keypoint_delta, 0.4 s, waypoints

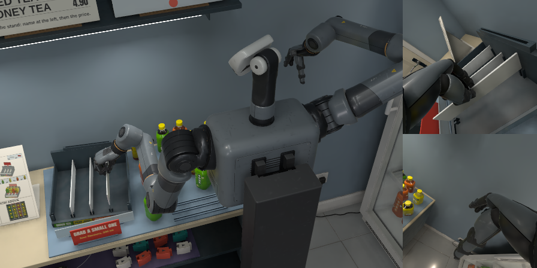R 315 979 1448, 0 100 0, -28 0 96, 96, tips 17 -13 122, 29 106 123, 6 107 125, -18 107 121. L -420 1352 1329, -6 100 -2, 99 6 12, 0, tips 17 -39 123, 24 -54 124, 6 -54 124, -14 -43 56. Camera 1476, -2 66 75, 100 3 0

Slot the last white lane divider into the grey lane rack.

R500500500t500500500 L506500501505500500496500499t504476489i499514494m500511494r500500500
